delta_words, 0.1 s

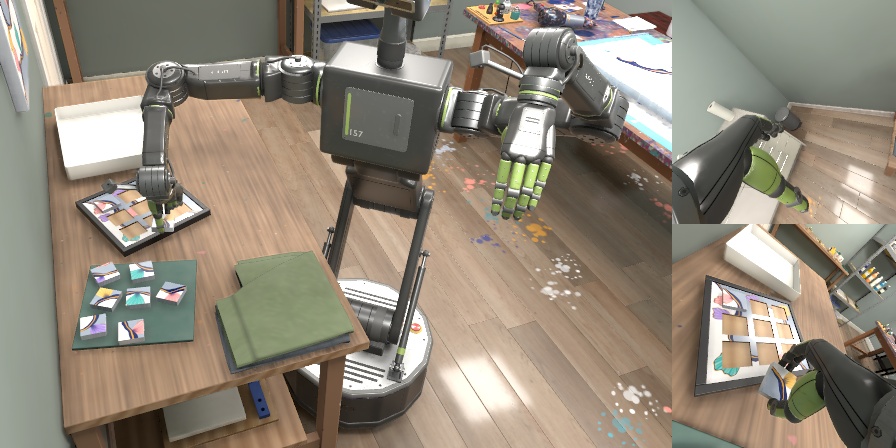R -377 1001 1165, -1 100 -1, -11 1 99, 48, tips 15 15 124, 24 78 125, 7 78 126, -10 43 56, -22 42 51. L 305 576 785, 0 100 0, 30 0 95, 96, tips 15 12 123, 21 -106 124, 4 -106 125, -13 -107 122, -28 -104 102. Base. Camera 1871, 4 65 76, 100 -6 0

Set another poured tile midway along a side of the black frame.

R left 11 away 18 cw 15 close 15t500508499i500496500m500495499r500499500l500500500 L right 0 B500500500
